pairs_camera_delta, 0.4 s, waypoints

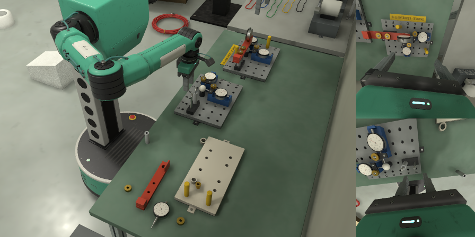R 41 -135 1357, 0 71 71, -39 65 -65, 40. L 394 -524 1594, 0 71 71, 53 -60 60, 110. Base. Camera 1028, 0 -71 -71

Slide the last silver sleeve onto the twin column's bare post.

R: position x=-102 y=+96 z=-47 rotation rx=+0.1 ry=-5.5 rz=-5.2 | L: position x=+0 y=+0 z=-1 | base forward=+0 left=+0 turn_left=+0.0
